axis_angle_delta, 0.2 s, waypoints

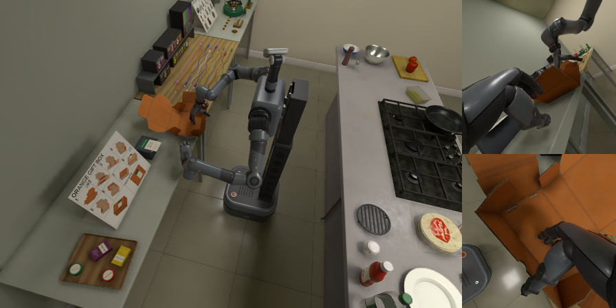R 467 -35 903, -37 -20 -91, 81 41 -42, 96, tips 17 -11 122, 29 106 123, 6 105 125, -18 107 121. L 464 273 923, 34 -62 -70, -33 62 -71, 44, tips 17 -16 123, 26 -77 125, 6 -77 125, -15 -77 121. Base. Camera 59 1212 2161, 8 -62 -78, -97 -22 7

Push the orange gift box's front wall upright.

right position: -0.2 -0.1 -0.8; rotation: -0.30 0.96 -0.02 2.1; gripper: 7.6; thumb: 0.4 3.0 0.4; index: 0.0 0.0 0.0; middle: 0.0 0.8 -0.1; ring: -0.1 0.1 0.0
left position: 0.1 0.0 -0.1; rotation: 0.00 1.00 0.03 0.1; thumb: 0.0 -0.1 0.0; index: 0.0 0.0 0.0; middle: 0.0 -0.1 0.0; ring: 0.0 0.0 0.0
base: 0.0 0.0 0.0
